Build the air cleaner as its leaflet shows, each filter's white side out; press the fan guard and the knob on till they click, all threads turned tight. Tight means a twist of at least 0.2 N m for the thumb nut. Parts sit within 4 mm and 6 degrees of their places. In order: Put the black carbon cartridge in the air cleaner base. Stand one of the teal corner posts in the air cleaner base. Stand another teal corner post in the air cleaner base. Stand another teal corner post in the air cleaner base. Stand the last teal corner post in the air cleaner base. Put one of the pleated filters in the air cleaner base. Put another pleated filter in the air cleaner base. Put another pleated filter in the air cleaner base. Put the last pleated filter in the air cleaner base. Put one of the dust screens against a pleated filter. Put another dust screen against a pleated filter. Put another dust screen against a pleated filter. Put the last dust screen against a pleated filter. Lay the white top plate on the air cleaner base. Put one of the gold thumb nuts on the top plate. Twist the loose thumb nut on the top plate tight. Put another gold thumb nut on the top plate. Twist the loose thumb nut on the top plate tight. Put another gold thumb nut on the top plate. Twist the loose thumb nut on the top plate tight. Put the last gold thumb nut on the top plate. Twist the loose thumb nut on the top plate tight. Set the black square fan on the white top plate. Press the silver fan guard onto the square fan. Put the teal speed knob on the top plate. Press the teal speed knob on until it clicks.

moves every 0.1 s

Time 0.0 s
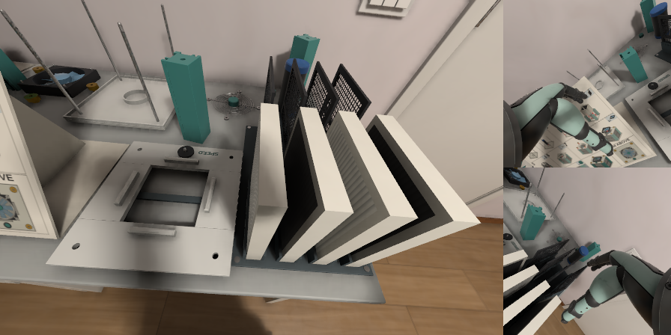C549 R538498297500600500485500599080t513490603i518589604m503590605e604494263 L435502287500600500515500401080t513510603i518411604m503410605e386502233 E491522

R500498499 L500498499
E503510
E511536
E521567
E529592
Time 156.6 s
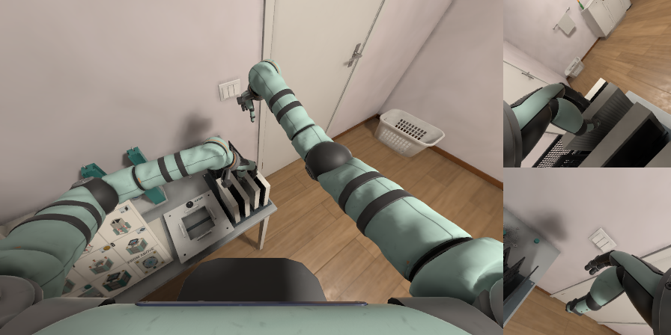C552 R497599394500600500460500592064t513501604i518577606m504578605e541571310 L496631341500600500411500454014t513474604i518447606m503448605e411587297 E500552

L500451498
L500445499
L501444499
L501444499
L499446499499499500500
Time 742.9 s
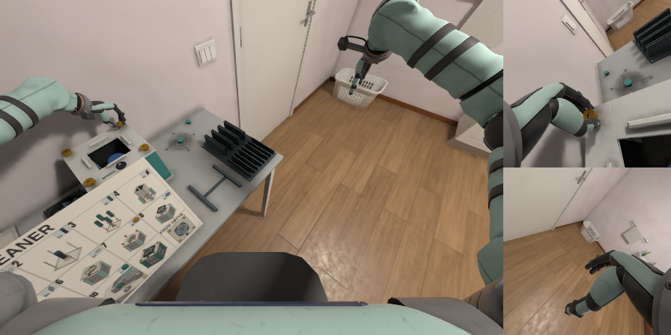C555 R580572382499600497554503584068t512498604i518580605m503580605e605542299 L378607375500600500478500403016t514474604i517446605m503446605e379552281 E500552

L502499498500514500500t498472487i499517493
L502498498500514500500m501511496
L501498498500514500500t497473487
L501498498500513500500i499518493
L502499498500511500500
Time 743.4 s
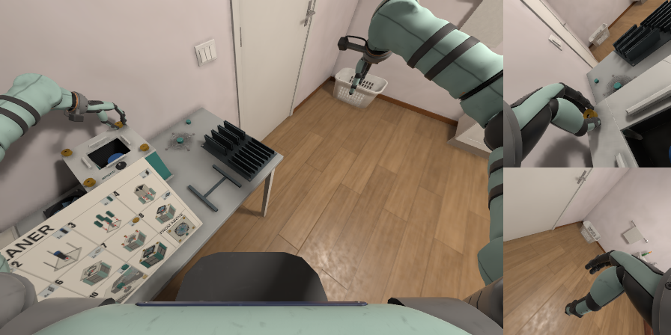C555 R580572382499600497554503584068t512498604i518580605m503580605e605542299 L378607374500600500453500412015t516474603i518446605m503446605e382555285 E500552

hold
L501498499500502500500t494474488i499515494m501512495
Lt494475489i499512495
Lt495476489i499509496
Lt496482493i499505498m501509496
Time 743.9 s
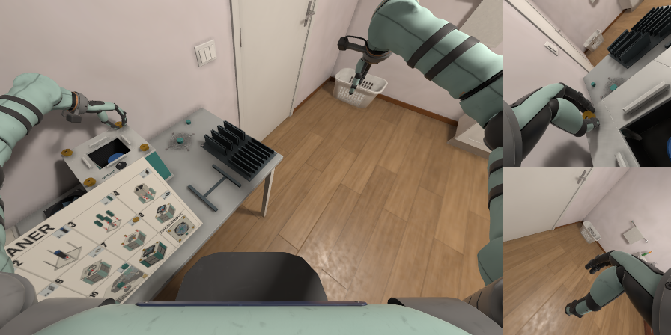C555 R580572382499600497554503584068t512498604i518580605m503580605e604542300 L378607375500600500448500415012t514473603i518452603m504445606e383556287 E500552

Lt499494498i500502499m500503499
Lt501500500i500499500m500499500
Lt500501500i500499500
Lt500501500i500498500m500498500
Lt499501500i500498500m500498500
Lt499505500i500494501m500495500
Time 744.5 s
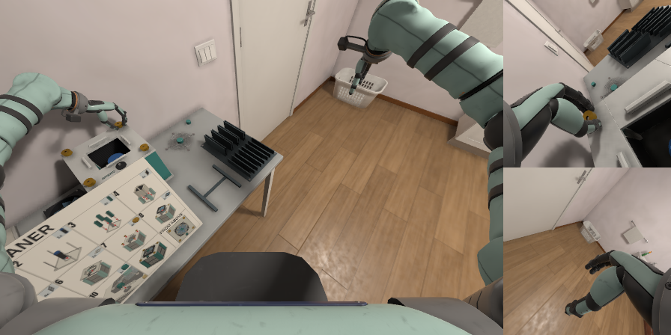C555 R580573382499600497554503584068t512498604i518580605m503580605e605542299 L378607375500600500447500415018t515477604i518449604m504443606e383556286 E500552

Lt498512500i500485501m500490500
Lt497519500i499477501m500486500
Lt498513500i499485500m500487499
Lt499506500i500494500m500494499
L501498498i500501500m500499500
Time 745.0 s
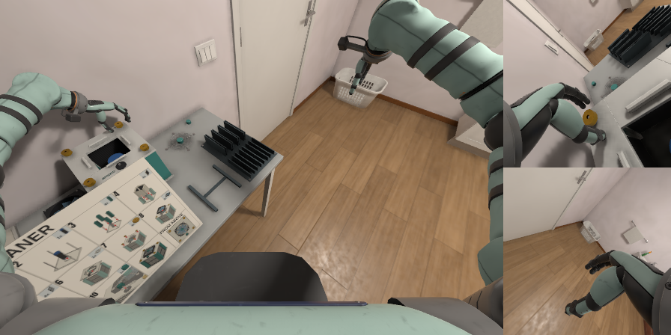C555 R580572382499600497554503584068t512498604i518580605m503580605e605542299 L378607375500600500448500415054t512493604i518427605m504427605e384556286 E500552

Lm500501500
Lm500501500
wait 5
L501494498
L501490498
L501483498500498500500
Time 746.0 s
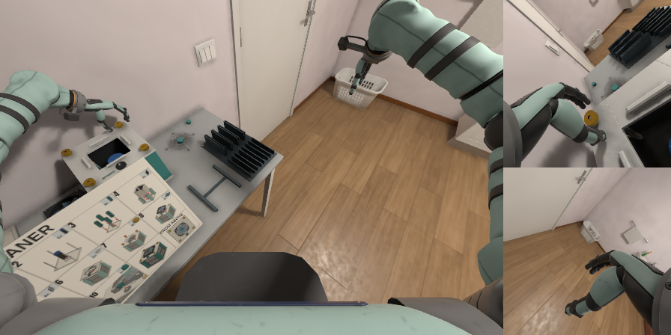C555 R580572382499600497554503584068t512498604i518580605m503580605e605542299 L378605374500600500448500415053t512494604i518429605m504428605e383555286 E500552

L501478499500495500500e496486498
L502477499500491500500
L503479498500486500500
L503480497500483500500
L503481498500482500500
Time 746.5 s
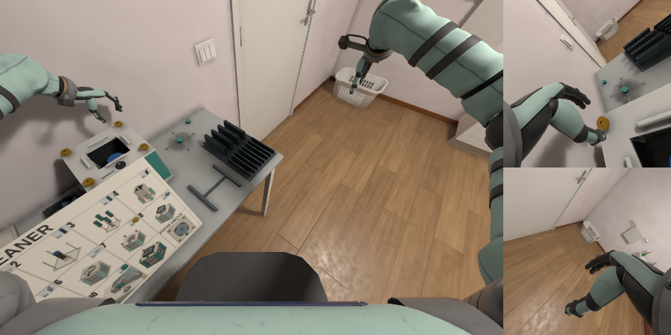C555 R580572381499600497554503584068t512498604i518580605m503580605e605542299 L379594374500600500467500406053t512494604i518429605m504428605e378546280 E500552

L503482498500482500500
L503482498500482500500
L503481499500481500500
L503481499500481500500
L503482498500482500500
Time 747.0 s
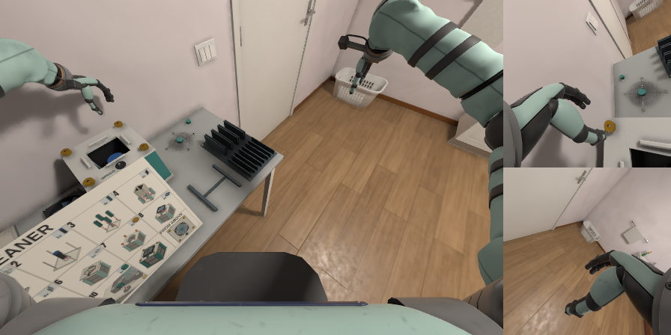C555 R580572381499600497554503584068t512498604i518580605m503580605e605542299 L380585374500600500502500400053t512494604i518429605m504428605e377538277 E500552

L502482498500482500500
L503481498500481500500
L503481498500481500500
L503483498501482500500
L503484499501484500500
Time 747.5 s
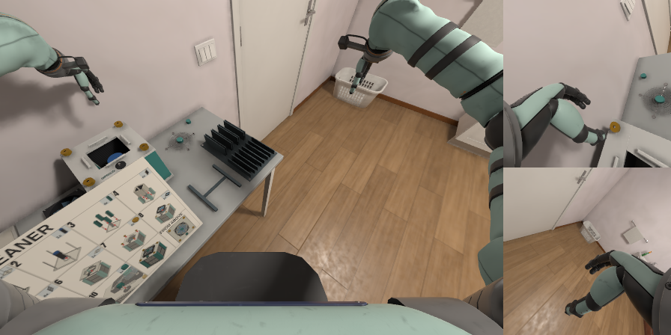C555 R580572381499600497554503584068t512498604i518580605m503580605e605542299 L381576374500600500536500407053t512494604i518429605m504428605e378532277 E500552

L502488499500488500500
L501492498499493500500
L501495498500497500500
hold
hold
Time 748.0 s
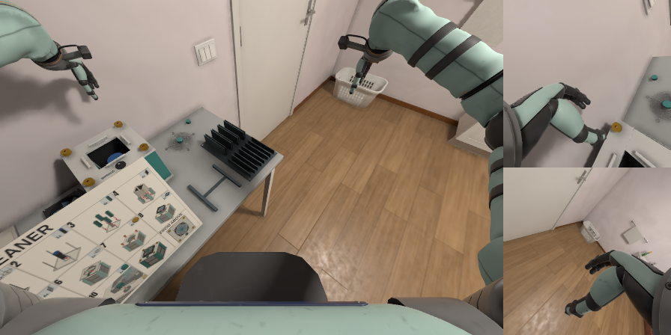C555 R580572381499600497554503584068t512498604i518580605m503580605e605542299 L381573373500600500548500412053t512494604i518429605m504428605e379530279 E500552

hold
B495503500
B486508500
B476513500
B467518501
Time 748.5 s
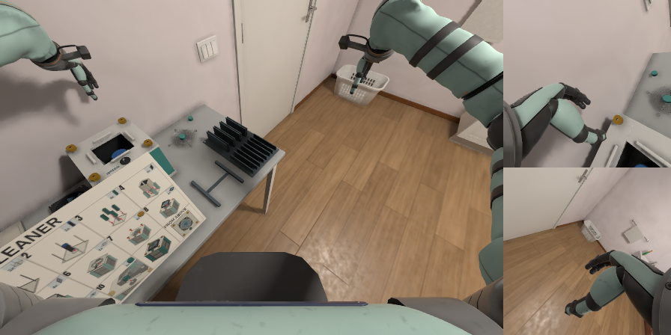C555 R580573380499600496554504584068t512498604i518580605m503580605e604542296 L381573372500600500548500412053t512494604i518429605m504428605e377530275 E500552

B458523501
L497498496 B452527500
B448530500
B445531501
B443531501
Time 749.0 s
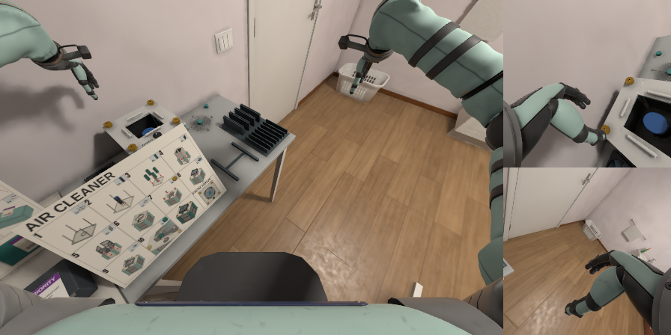C555 R580572381499600497554503584068t512498604i518580605m503580605e607542302 L381573373500600500548500412053t512494604i518429605m504428605e381530282 E500552

B444531501
B447529501
B452527501
B458524500
B465519500
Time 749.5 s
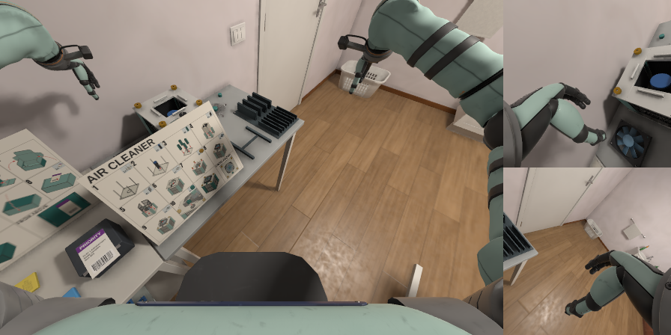C555 R580572382499600497554503584068t512498604i518580605m503580605e606542303 L381573374501600501548500412053t512494604i518429605m504428605e381531283 E500552

B475514500
B485509500
hold
hold
hold
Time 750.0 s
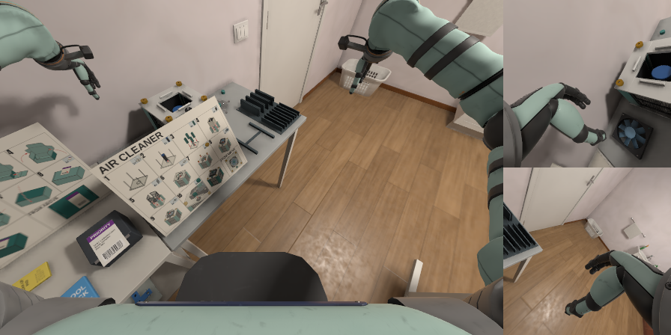C555 R580572382499600497554503584068t512498604i518580605m503580605e605542299 L382573374500600500548500412053t512494604i518429605m504428605e379531279 E500552

hold
hold
hold
hold
hold
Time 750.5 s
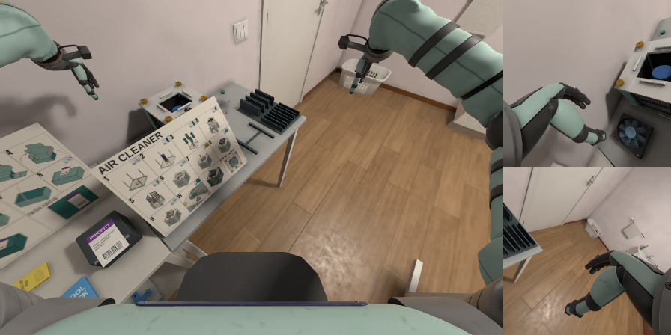C555 R580572382499600497554503584068t512498604i518580605m503580605e605542299 L381573374500600501548500412053t512494604i518429605m504428605e379530279 E500552

hold
hold
hold
R500502498e499505502 L500502498e500507503
R500509498e499513503 L500509498e499517504
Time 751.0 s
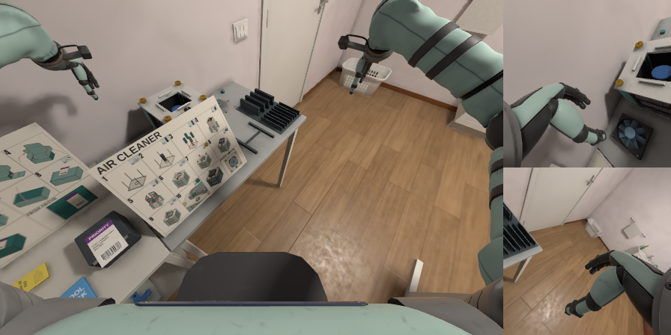C555 R580572381499600497554503584068t512498604i518580605m503580605e605542299 L381573373500600500548500412053t512494604i518429605m504428605e379530279 E500552

R501516499e500519504 L501516499e499524504
R500520500e501521504 L501520500e498525504
R500523500499500500500e501523504 L500522500499500500500e498526504
R501519500e501520504 L500518500e499523504
R501515499e502518504 L501515499e498521503
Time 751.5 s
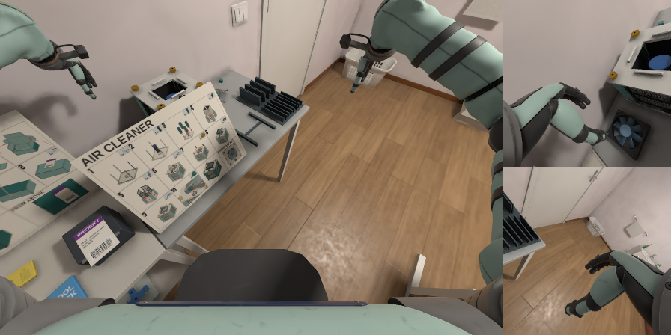C557 R580575377499600496554504584068t512498604i518580605m503580605e606543296 L381575369500600499548499412053t512494604i518429605m504428605e377533275 E500552

R501517498e503521504 L501517498e498523503
R501520498e503523505 L500519498e498525503
R500520499e503523505 L501519499e498525504
R500519499e503523505 L501519499e498525504
R500519499e503522505 L500520499e498524504
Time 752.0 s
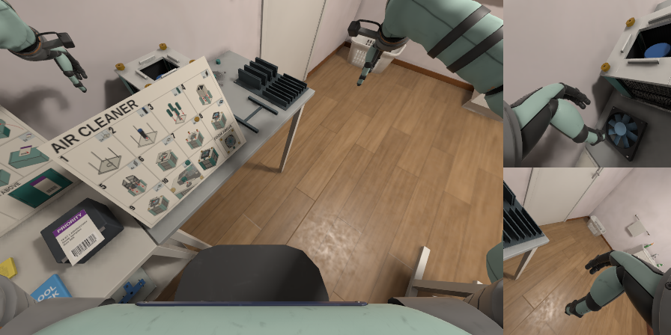C560 R580573371499600496554504584068t512498604i518580605m503580605e609541291 L381573363500600499548499412053t512494604i518429605m504428605e375533269 E500552

R501517499e503521505 L500517499e498523504
R501517499e503521505 L501516499e498523504
R500517499e503520505 L500517498e498523504
R501518498e503520505 L500518498e498523504
R500517498e503520505 L500517499e498522504
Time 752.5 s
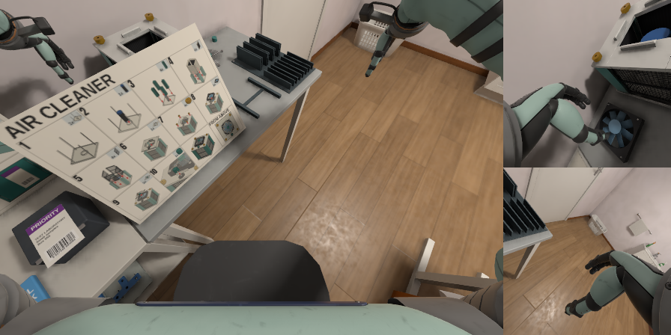C563 R580570364500600496554504584068t512498604i518580605m503580605e611539286 L381571356500600499548499412053t512494604i518429605m504428605e373532263 E500552

R500515499e503519505 L501516499e498522504
R500516499e503519505 L501515498e498522504
R501514498e504517504 L501513498e498521503
R501509497e504515505 L500509498e498520503
R501504497501500500500e503511504 L500504498501500500500e499517503
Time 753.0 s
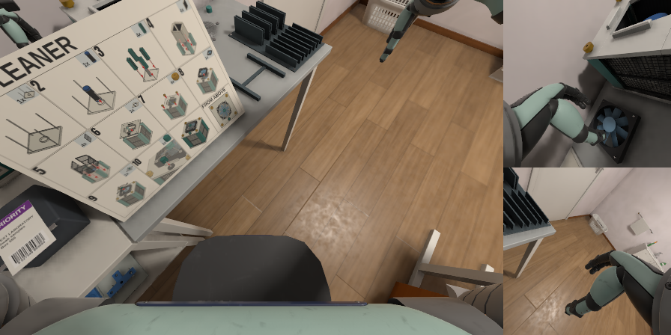C567 R580564356500600496554503584068t512498604i518580605m503580605e614534280 L381565348500600500548500412053t512494604i518429605m504428605e372528256 E500552

R500499498 L500499497e499510502
R500496498
hold
L501500499
hold
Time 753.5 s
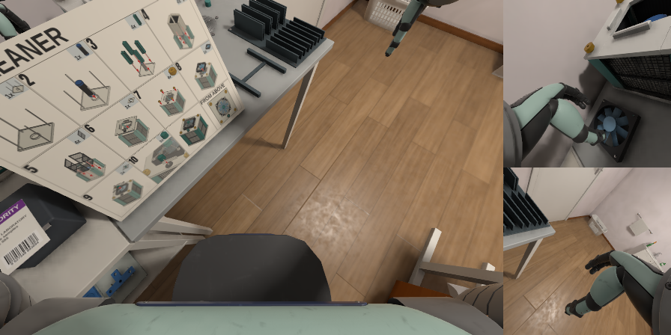C567 R580562355500600497554503584068t512498604i518580605m503580605e615533280 L381563347500600501548500412053t512494604i518429605m504428605e371529255 E500552

L500501501t500503500i500497500m500497500
L498504500500498500500t500508500i500491500m500492500
L495508501500495500500t500513500i500486500m500487500
L490516504500492500500t500514499i500487499m500486500
L485525507500488500500i500492499
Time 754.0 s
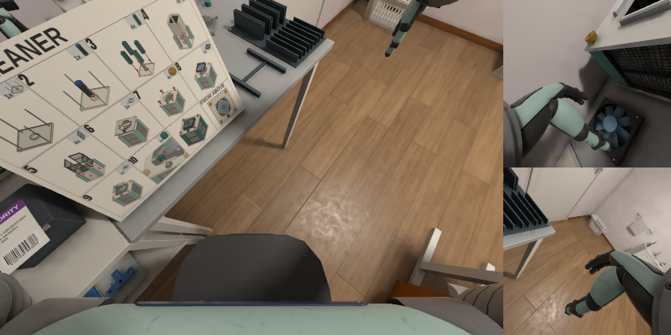C567 R580562355499600497554503584068t512498604i518580605m503580605e615533280 L378569349501600500556500417080t512508604i518413605m504413605e372531256 E500552

L481532509500484500500i500496499
L480535509500483500500
L483533507500485501500
L487527505500489501500
L492519503500493501500
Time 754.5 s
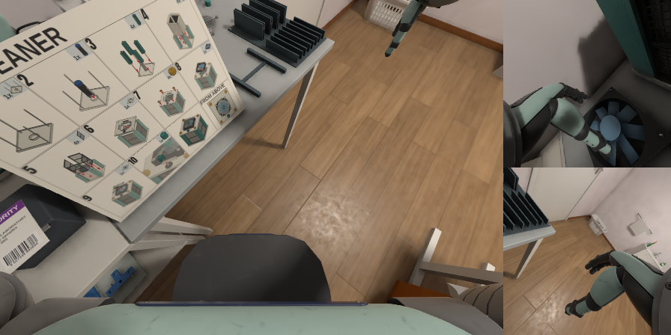C567 R580562355500600497554503584068t512498604i518580605m503580605e615533280 L369586353501600499575499434080t512510603i518412605m504411605e374539263 E500552

L496511501501496501500
L499505500
L501500499500500500500
hold
hold
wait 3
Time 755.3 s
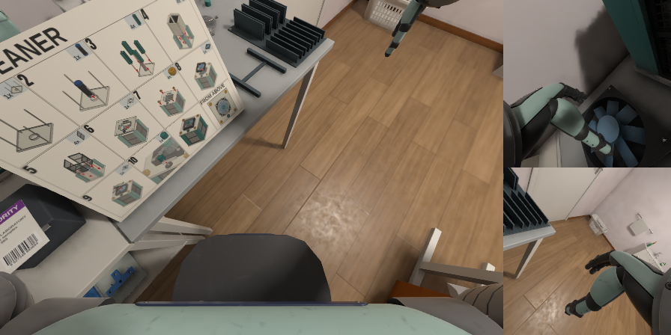C567 R580562355500600497554503584068t512498604i518580605m503580605e615533280 L368588354500600500577500436080t512510603i518412605m504411605e374541264 E500552

L500502499
L500507499
L500512498
L500515498
L500512499
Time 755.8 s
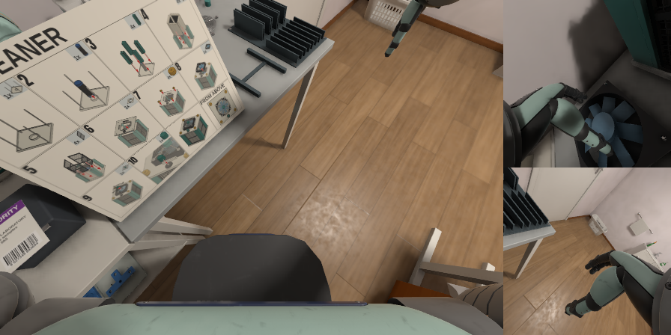C567 R580563355499600497554503584068t512498604i518580605m503580605e615533280 L368594354500600500577500436080t512510603i518412605m504411605e374543264 E500552

L500507499
L500503498
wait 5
L500498499
hold
hold
Lt500498501i500503501m500503500
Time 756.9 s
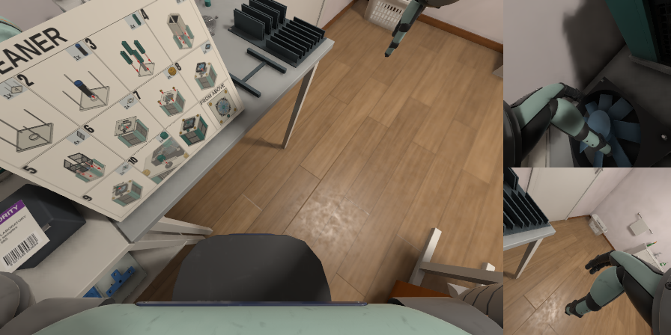C567 R580563355500600497554503584068t512498604i518580605m503580605e615533280 L367596354500600500577500436080t512510603i518412604m504411605e374544264 E500552

Lt500496501i500505501m500505500
Li500503501m500505500
Lt501500500i500499500m500505500
Lm500505500
Lm500505500
Lt500494502i500502500m500501500
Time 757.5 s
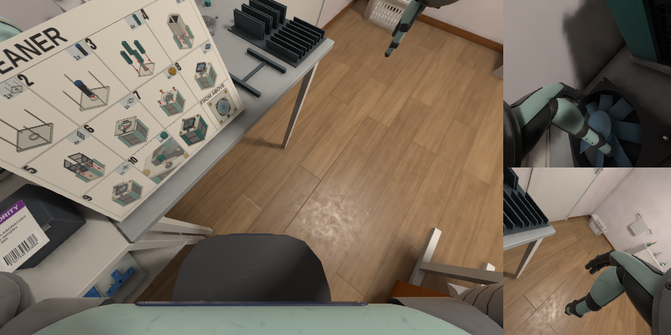C567 R580563355499600497554503584068t512498604i518580605m503580605e615533280 L367596354500600500577500436080t513511603i518414605m504418605e374544264 E500552

Lt500485504i500507502m500503501
Lt500477504i500512502m500506500
Lt500475504i500513503m500508500
Li499513502m500509500
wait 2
Lt504477503i500509502
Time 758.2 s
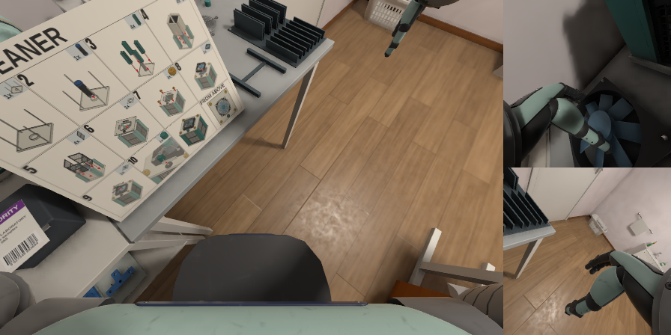C567 R580563355499600497554503584068t512498604i518580605m503580605e615534280 L367596354500600499577499436077t512508604i517417606m504418605e374544264 E500552

Lt505477503
Lt505477503i500510502
Lt503478503i500512502
Lt500478503
Lt498478503
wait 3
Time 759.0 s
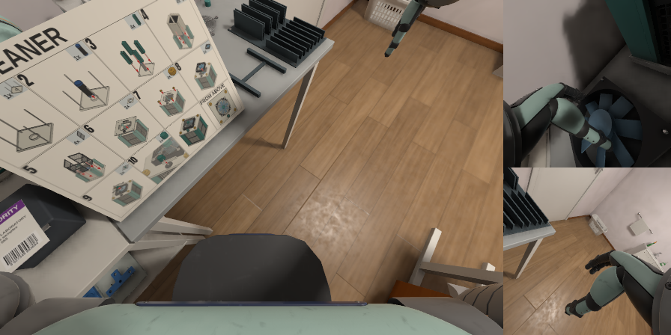C567 R580563355499600497554503584068t512498604i518580605m503580605e615534280 L367596354500600499577499436077t515507604i518417606m504418605e374544264 E500552

Le502498504
Le502492504
Le502490504
Le502491504
hold
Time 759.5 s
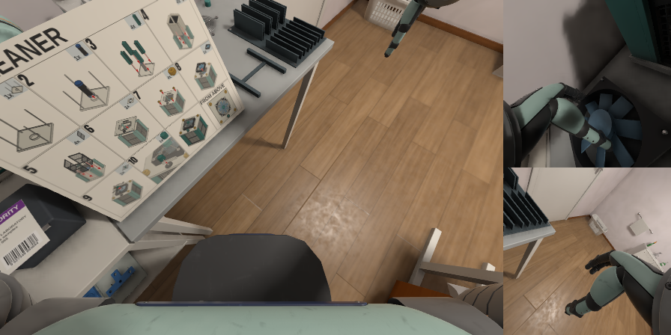C567 R580563355499600497554503584068t512498604i518580605m503580605e615534280 L367596354500600499577499436077t515507604i518417606m504418605e375539265 E500552

hold
hold
L500491499
L500480499
L501464499
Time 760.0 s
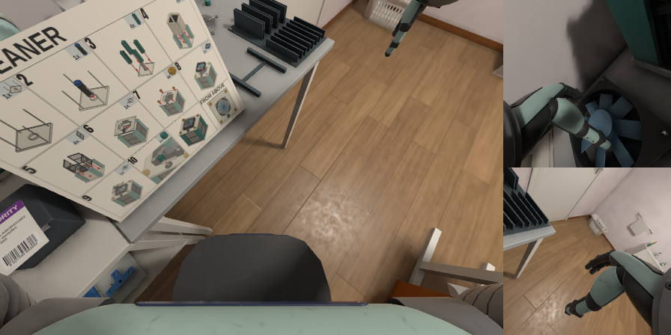C567 R580562355500600497554503584068t512498604i518580605m503580605e615533279 L367592353500600499577499436077t514507605i518417606m504418605e375537264 E500552

L501451499501500500500
L501444499
L501444499
L501444499
L500444499
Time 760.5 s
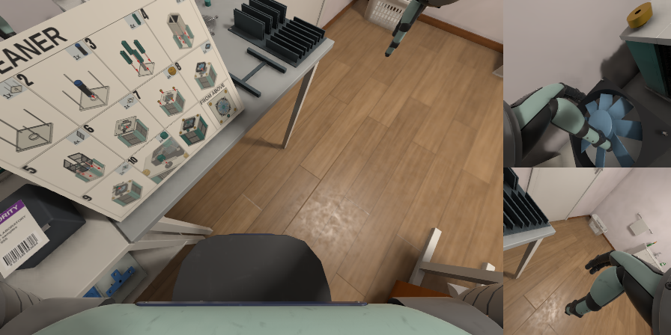C567 R580562355500600497554503584068t512498604i518580605m503580605e615533280 L367567354500600500577500436076t514507605i518417606m504418605e375529264 E500552

L501444499e508484511
L501444499e512484513
L502445500e514486516
L505449501500502501500e516484519
L513456507500506501500
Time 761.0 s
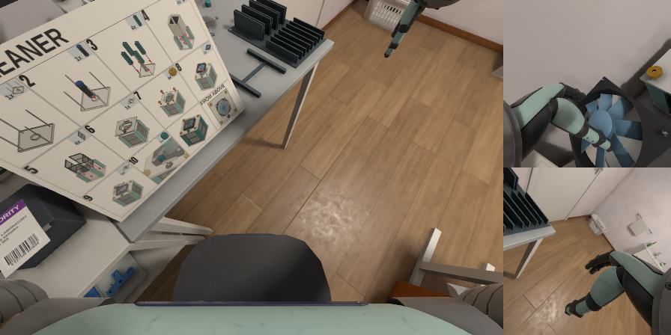C567 R580563355500600497554503584068t512498604i518580605m503580605e615534280 L368538354501600500576500435076t514507605i518417606m504418605e381520270 E500552

L523465513500511501500
L530475517501515501500
L531485518501516500500
L523504513501512500500
L514523507500507500500
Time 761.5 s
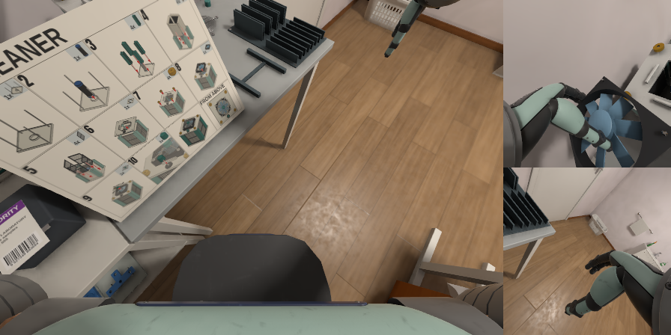C567 R580563355499600497554503584068t512498604i518580605m503580605e615534280 L381526363500600501558501418076t514507605i518417606m504418605e388517278 E500552

L506537502500503500500
L501544500
L500536498
L500522498
L501509498
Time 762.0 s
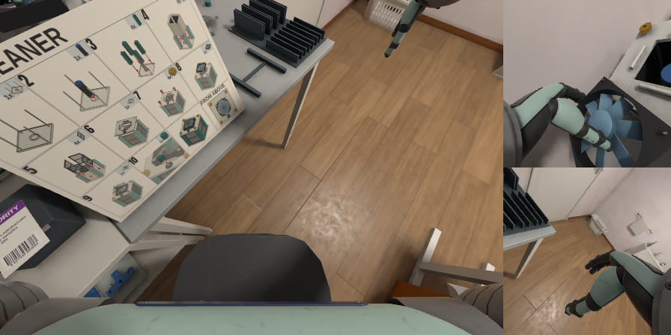C567 R580563355500600497554503584068t512498604i518580605m503580605e615533279 L383544364499600501556501417076t514507605i518417606m504418605e383525274 E500552

L501501498
hold
hold
R500495498 L501495498
R500487497e497489499 L501486497501501500500e504494502
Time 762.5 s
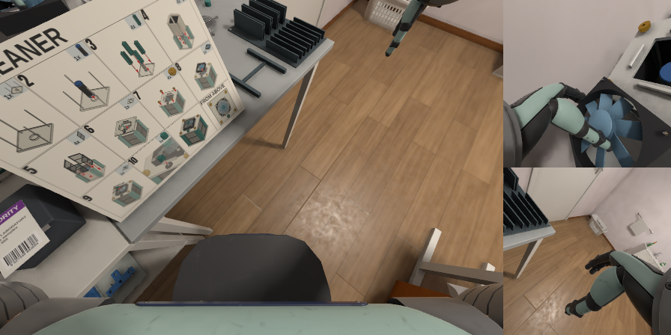C567 R580562355499600497554503584068t512498604i518580605m503580605e615534280 L383546364500600501556501417076t514507605i518417606m504418605e383526274 E500552

R501478497501500500500e496477496 L500476497e506486501
R500471496e494473496 L500470495e509482503
R500471497e493475498 L501471496e511483505
R500477500e493479499 L501478499e510484504
R500484501e494484499 L501484501e509487504
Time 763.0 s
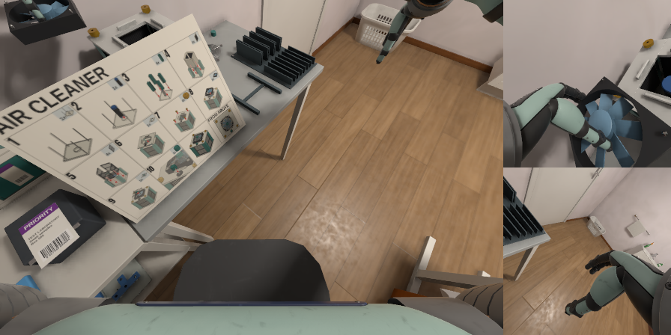C563 R580562363499600498554502584068t512498604i518580605m503580605e613534285 L383546372500600501555501416076t514507605i518417606m504418605e386531282 E500552

R500485500e495485499 L501485501e509488503
R501485499e495485498 L501484500e509487503
R501485499e494485499 L500483499e510487504
R501489499500500500500e493487500 L500488499e510491504
R500496500e495494501 L501497499499500500500e509497504
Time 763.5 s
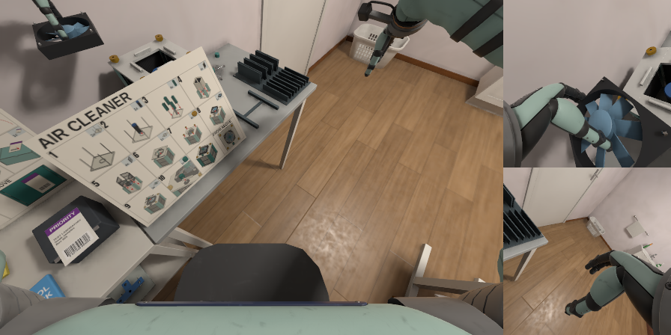C561 R580567369500600497554503584068t512498604i518580605m503580605e610536289 L383550378500600501555501417076t514507605i518417606m504418605e390535289 E500552

R500501500 Le506502504
hold
hold
R500496498500500500500
hold
